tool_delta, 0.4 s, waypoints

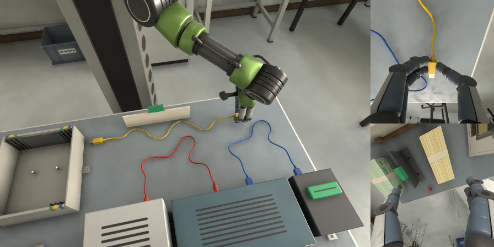R -811 469 93, 0 100 0, -7 0 -100, 126, tips 0 -75 146, 12 74 147, -12 74 147. L 185 597 412, 0 100 -1, -8 1 100, 10, tips 0 14 144, 12 -14 146, -12 -13 146. Base. Camera 1456, 0 85 53, 100 0 0

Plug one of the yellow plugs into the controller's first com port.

R499500500500500500500 L540422453502501555490t500486494i500512496m500512495
